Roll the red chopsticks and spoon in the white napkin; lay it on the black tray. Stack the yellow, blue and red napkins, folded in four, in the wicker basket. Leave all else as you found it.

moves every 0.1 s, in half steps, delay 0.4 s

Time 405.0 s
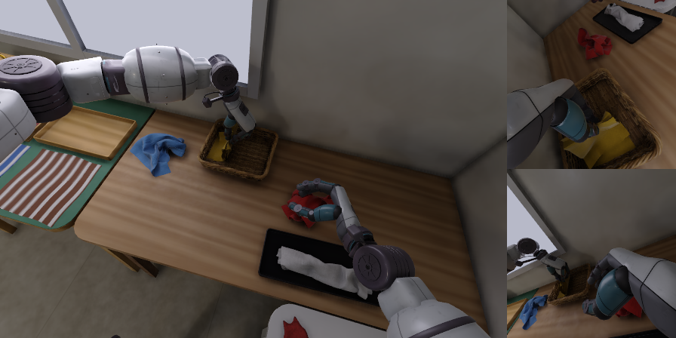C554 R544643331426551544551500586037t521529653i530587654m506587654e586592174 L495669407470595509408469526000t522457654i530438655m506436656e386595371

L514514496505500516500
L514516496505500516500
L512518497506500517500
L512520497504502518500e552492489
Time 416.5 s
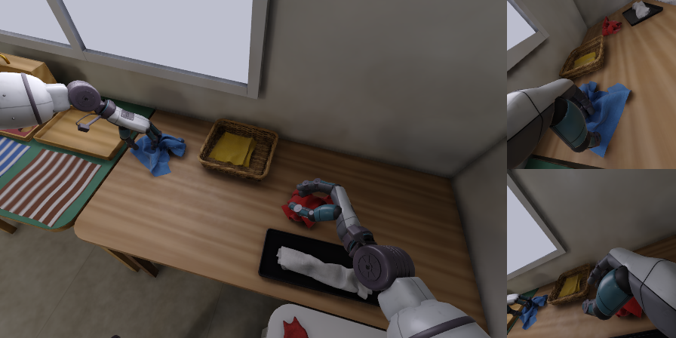C554 R544643331426551544551500586037t521529653i530587654m506587654e586592174 L411685408500600500402500482042t521473653i530410654m506411654e300597342

hold
hold
hold
L500502500
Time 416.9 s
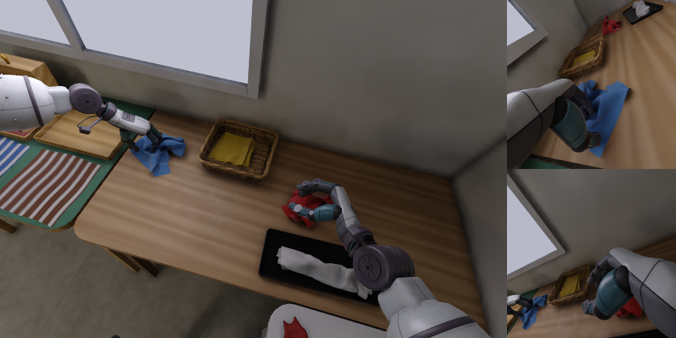C554 R544643331426551544551500586037t521529653i530587654m506587654e586592174 L411687408500600500402500482042t521473653i530410654m506411654e300598342

L500506500
L500506500
L500506500
L500506500
L500506500
L499506498
Lt500500501
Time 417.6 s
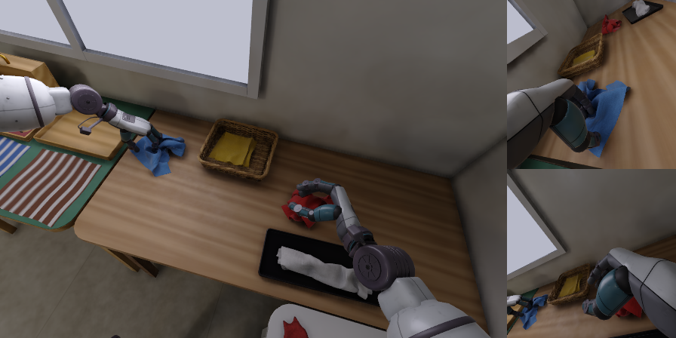C554 R544643331426551544551500586037t521529653i530587654m506587654e586592174 L411688408500600500402500482042t521473653i530410654m506411654e300598342

L500506500i500501501
hold
hold
Lt501500500
Li500499499
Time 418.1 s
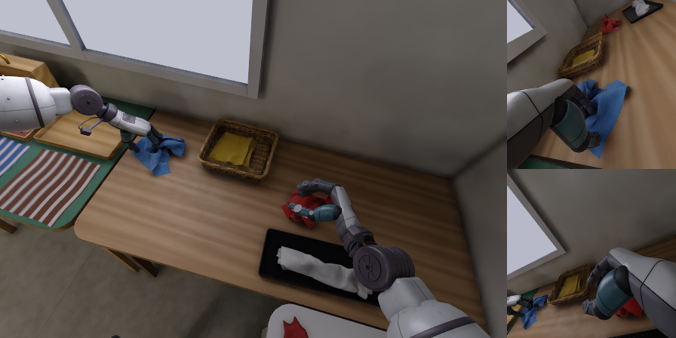C554 R544643331426551544551500586037t521529653i530587654m506587654e586592174 L411688408500600500402500482042t521473653i530410654m506411654e300599342

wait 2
L499506498500502500500
L500506500499500503500
L500506500499500503500
hold
Li500500501
